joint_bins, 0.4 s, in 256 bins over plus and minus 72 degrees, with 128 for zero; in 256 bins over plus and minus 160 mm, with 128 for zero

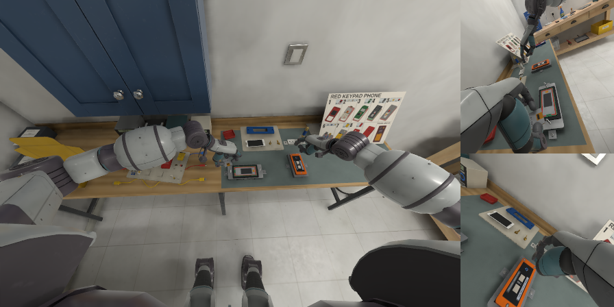R joints 18 65 -31 114 40 -50 32, 561 -371 97, -1 0 -100, 98 18 -1, 0, tips 44 96 117, 40 136 149, 7 50 80. L joints 54 46 -73 114 64 -50 -5, 499 29 97, -8 -4 -100, -39 92 0, 18, tips 24 -31 133, 25 -84 135, 8 -54 86. Torso joints 560. Base. Head 2 56. Camera 110 4 759, 56 2 -83, 3 -100 0

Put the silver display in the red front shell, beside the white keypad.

128 128 128 128 128 128 128 1 128 128 128 128 128 128 128 128 128 128 128 128 128 128 128 128 32 128 128 128 128 128 128 128 128 128 128 142 83 125 128 128
